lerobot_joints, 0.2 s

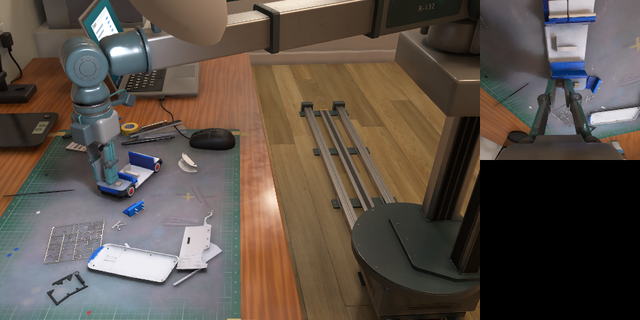R joints -23 89 219 219 0 -88 -40, 876 352 51, 0 0 -100, -89 46 0, 16. Torso joints 553. Camera 655 1093 552, -5 -84 -54, -100 6 0
{"j1.pos": -23.1, "j2.pos": 88.6, "j3.pos": 218.9, "j4.pos": 218.9, "j5.pos": -0.2, "j6.pos": -88.5, "j7.pos": -39.6, "grip.pos": 16, "t1.pos": 553.4}

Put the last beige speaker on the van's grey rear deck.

{"j1.pos": -23.1, "j2.pos": 89.5, "j3.pos": 218.7, "j4.pos": 218.7, "j5.pos": -0.2, "j6.pos": -89.3, "j7.pos": -39.6, "grip.pos": 16, "t1.pos": 553.4}
